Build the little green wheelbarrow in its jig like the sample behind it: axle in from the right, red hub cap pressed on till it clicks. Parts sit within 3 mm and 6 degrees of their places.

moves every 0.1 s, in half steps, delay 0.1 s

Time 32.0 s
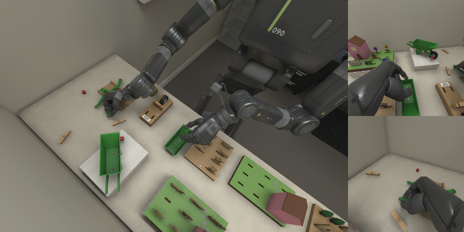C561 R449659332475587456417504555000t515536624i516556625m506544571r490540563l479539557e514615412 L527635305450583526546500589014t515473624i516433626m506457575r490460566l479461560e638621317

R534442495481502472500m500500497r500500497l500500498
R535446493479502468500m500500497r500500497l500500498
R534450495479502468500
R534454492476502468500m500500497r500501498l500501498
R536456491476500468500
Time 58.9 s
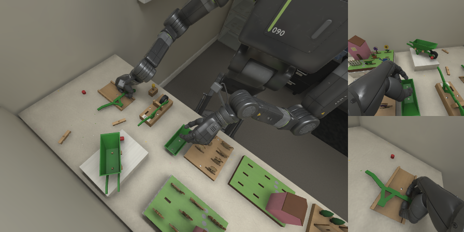C561 R458668363492598480422507562015t518525607i517567608m507544568r490542559l478540554e516610428 L527635305450583526546500589014t515473624i516433626m506457575r490460566l479461560e638621317

Rm500500505
R500492497i500501500m499500503r500499505l500500502
R502484499r500500502
R502470499m500500501r500500502e488490507
R502458499m500500501l501500502
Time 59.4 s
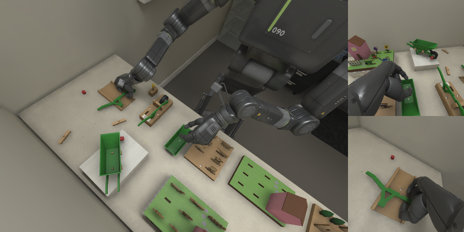C561 R458665363492598480422507562017t517524607i517570607m506543573r490540565l478540557e515609429 L527635305450583526546500589014t515473624i516433626m506457575r490460566l479461560e638622317

R499456498
R502464499
R502476499l500499501
hold
hold
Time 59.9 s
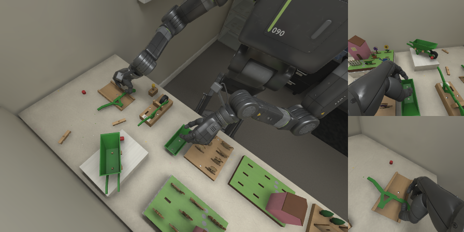C561 R458658363492598480422507562017t517524607i517570607m506543574r490540566l478539559e513608430 L527635305450583526546500589014t515473624i516433626m506457575r490460566l479461560e638622317

R502498499
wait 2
Rt501498504i499503506
Rt501489513i498514515
Rt501476517i498527516
Rt499472512i500529508
Rt499476503
